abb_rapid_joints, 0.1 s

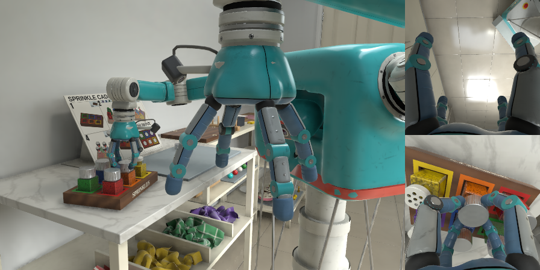R joints 67 52 -57 95 80 -95 21, 495 -247 87, 0 0 -100, 85 53 0, 35, tips 0 -23 122, 25 0 122, 0 26 122, -24 0 122. L joints 58 79 -29 113 -80 111 -41, 393 371 237, 0 0 -100, 0 -100 0, 126, tips 0 73 123, 73 0 123, 0 -73 123, -73 0 123. Torso joints 405. Base. Camera 515 646 335, -27 -95 -18, -96 27 1
T_ROB_R: MoveAbsJ [66.6,52.4,-57.0,94.9,80.4,-94.6,21.2], vmax, fine, tool0;
T_ROB_R: g_MoveTo 35.4;
T_ROB_R: Set_thumb [0.0,-23.1,122.1];
T_ROB_R: Set_index [25.0,0.0,122.0];
T_ROB_R: Set_middle [0.0,25.8,122.4];
T_ROB_R: Set_ring [-23.8,0.0,122.1];
T_ROB_L: MoveAbsJ [58.0,78.8,-29.1,113.5,-80.1,111.0,-40.8], vmax, fine, tool0;
T_ROB_L: g_MoveTo 126.1;
T_ROB_L: Set_thumb [0.0,72.7,123.1];
T_ROB_L: Set_index [72.8,0.0,123.1];
T_ROB_L: Set_middle [0.0,-72.8,123.1];
T_ROB_L: Set_ring [-72.8,0.0,123.1];
Set_torso [404.9];
Set_base [0.0,0.0,0.0];

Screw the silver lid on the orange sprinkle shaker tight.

T_ROB_R: MoveAbsJ [65.2,51.9,-54.8,95.0,79.2,-95.5,48.9], vmax, fine, tool0;
T_ROB_R: g_MoveTo 20.1;
T_ROB_R: Set_thumb [0.0,-9.6,116.0];
T_ROB_R: Set_index [2.7,0.0,111.9];
T_ROB_R: Set_middle [0.0,2.5,112.1];
T_ROB_R: Set_ring [-2.5,0.0,111.8];
Set_base [0.0,-0.1,0.0];
